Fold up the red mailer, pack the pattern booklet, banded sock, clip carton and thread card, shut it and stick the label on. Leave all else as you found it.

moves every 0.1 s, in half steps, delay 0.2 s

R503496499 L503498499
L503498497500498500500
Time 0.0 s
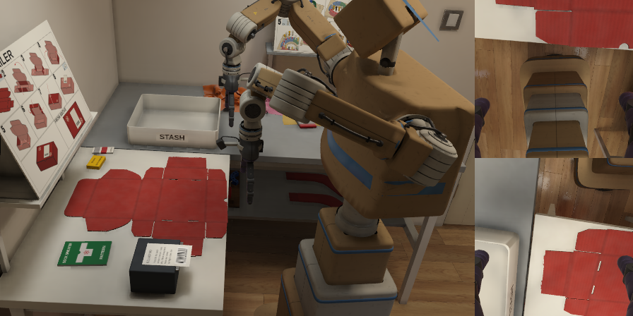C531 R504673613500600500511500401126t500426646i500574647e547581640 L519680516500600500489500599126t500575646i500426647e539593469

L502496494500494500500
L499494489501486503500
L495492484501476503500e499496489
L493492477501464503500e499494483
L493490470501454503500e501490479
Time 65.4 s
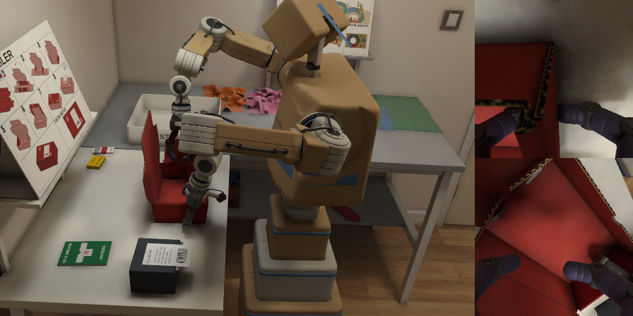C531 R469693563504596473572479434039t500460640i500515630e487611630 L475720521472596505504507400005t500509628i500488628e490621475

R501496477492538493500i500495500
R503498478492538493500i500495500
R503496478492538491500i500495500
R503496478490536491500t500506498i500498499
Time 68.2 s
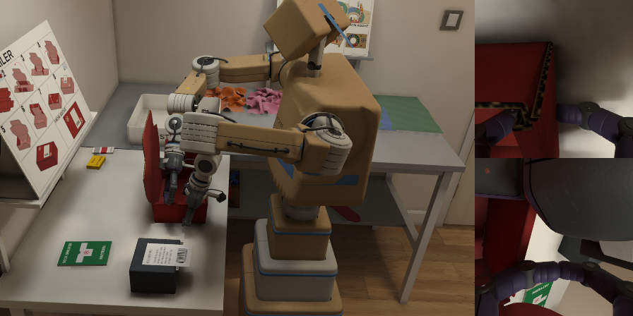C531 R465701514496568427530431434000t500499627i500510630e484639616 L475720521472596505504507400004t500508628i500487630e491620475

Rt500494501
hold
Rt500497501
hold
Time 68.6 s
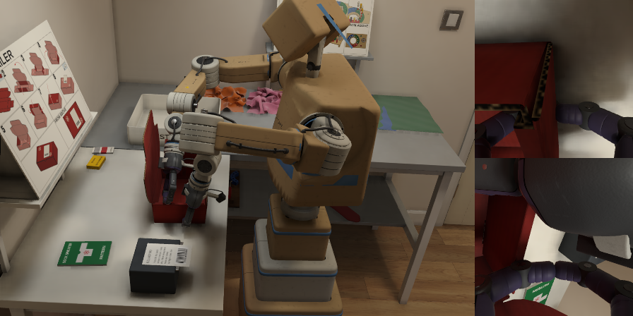C531 R464700513496569428530432433000t500494628i500506630e484638616 L475720521472596505503506400004t500508628i500487630e491620475

R507514504497498497500 L503498503500498500500
R509524505497496495500 L504500506502496501500t500490494i500518489
R510532508 Lt500496498i500508496
R511540510i500497499 Lt500501500i500499500
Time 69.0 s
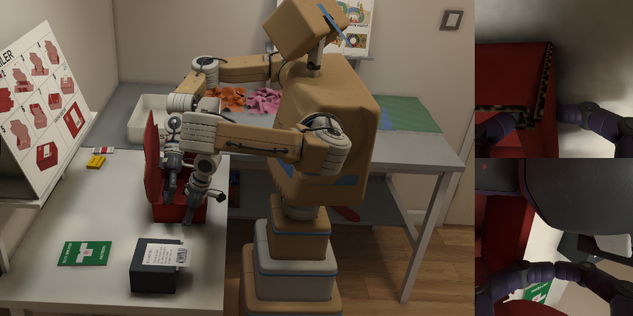C531 R464700514497567426530430435000t500495626i500507630e484639617 L475720521471596505505506400004t500509628i500488630e490620475

R511540510 Lt500502500i500497500
Rt500493504 Lt500503500i500496500
Ri500494498
Lt500501502i500503501
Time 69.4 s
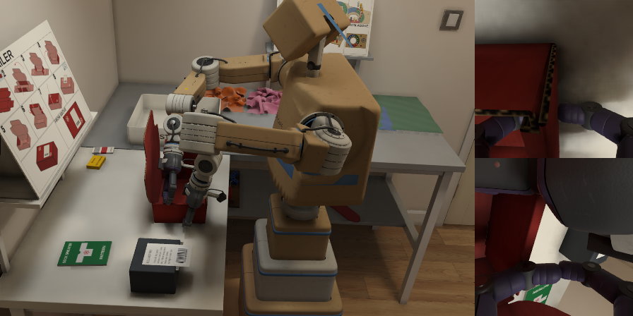C531 R464701514497568427531431435000t500499624i500510631e484639617 L475720521472596505505507400008t500511628i500486630e490621475

R513522500 Lt500501502
R513504494 Li500505500
R515476505500504494500 Li500505500
R515448526504508495500e496464526 Li500503500
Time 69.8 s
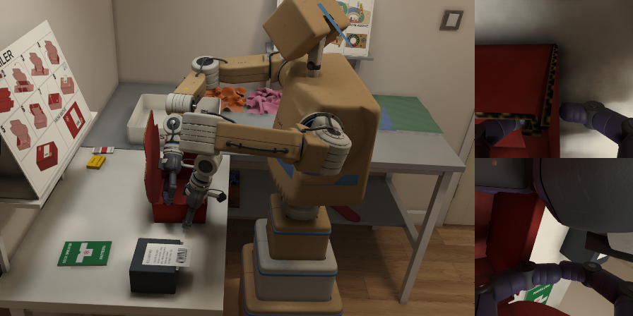C531 R464701514497569427531431434000t500498625i500510631e484639616 L475720522472596506505507400009t500513630i500487631e490621475

R512442559508514496500t500498501i500495498e494448549 Lt500496498i500507496
R514466587516516497500t500506496i500488492e499452561 Lt500490494i500514490
R515484602520520496500t500512492i500482486 Lt500485490i500520484
R514488606523520495500t500509494i500485489 Li500519486
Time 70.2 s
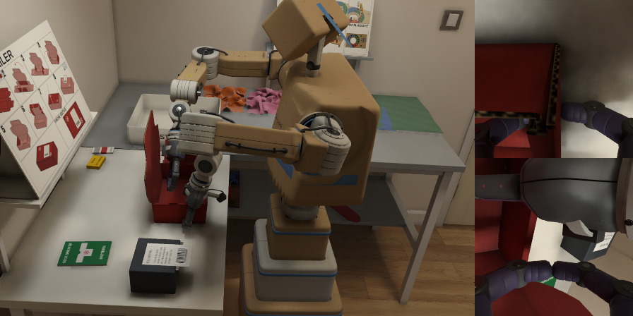C531 R466693522494572431524434429000t500491629i500505629e483632622 L475720521472596506505507400006t500513630i500490630e490621475

R512490603523520495500t500505497i500491494 Li500520486
R512492603524520497500t500500499i500498499
R512492603521516499500t500497501i500502501
R514490606518512502500
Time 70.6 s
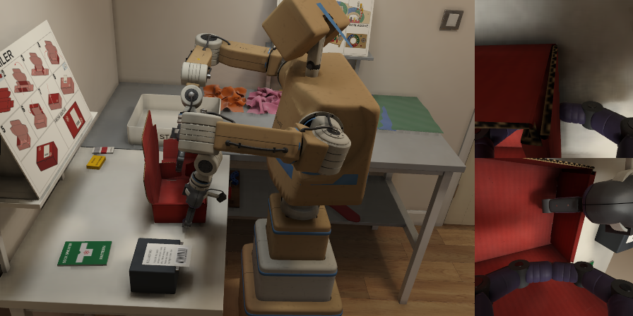C531 R469691544487582444511445417000t500492628i500503628e485625635 L475720522472596505505507400004t500511629i500491630e490621475

R512488605515508505500e525472565
R514488606514506509500t500501500i500499499e531472571
R514488606512506508500t500507496i500490493
R513488601512504508500t500512492i500483487
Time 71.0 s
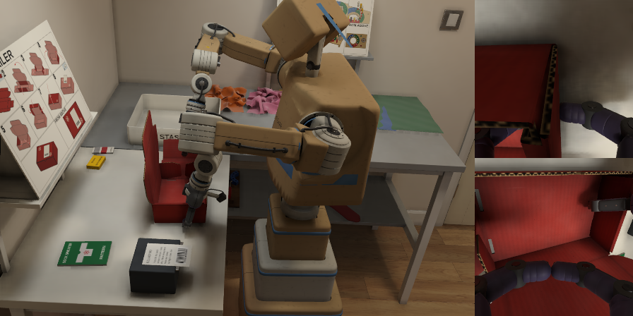C531 R471690566481587455505455411000t500489628i500505629e489619648 L475720522472596505505507400004t500511629i500491630e490621475

R508492570509502505500t500512493i500483488
Rt500506496i500490493
R503498505t500502499i500495498
R503498499502500501500t500498501i500501501
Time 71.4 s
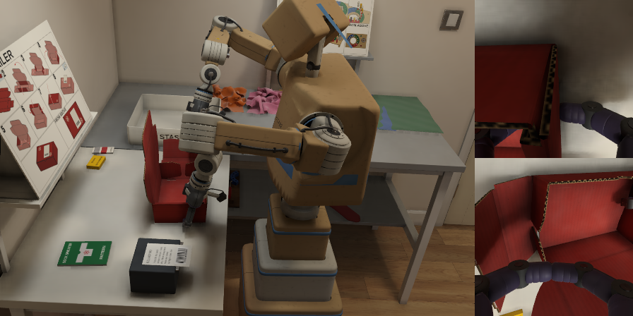C531 R472688583475589461505461408000t500492627i500503628e496616662 L475720522472596505505507400004t500511629i500491630e490621475

R503496499t500497501i500503501
Rt500498501
Rt500500499i500500499
Rt500507496i500490494 L503496499
